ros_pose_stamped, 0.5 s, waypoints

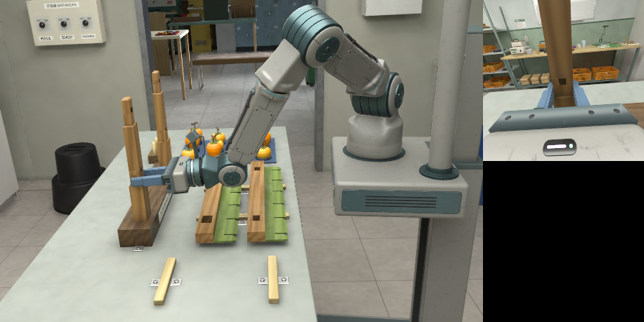R 627 276 148, 99 11 -8, 11 -99 0, 35. Base. Camera 211 1263 581, 16 -92 -36, -99 -15 -5
pose: {position: {x: 0.6271, y: 0.2763, z: 0.1476}, orientation: {x: -0.733, y: -0.042, z: -0.678, w: 0.037}}
gripper: {position: 0.0346}
base: {forward: 0.0000, left: 0.0000, turn_left: 0.000}

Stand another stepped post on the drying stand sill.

pose: {position: {x: 0.6264, y: 0.2772, z: 0.1470}, orientation: {x: -0.733, y: -0.042, z: -0.678, w: 0.036}}
gripper: {position: 0.0617}
base: {forward: -0.0003, left: 0.0000, turn_left: 0.000}
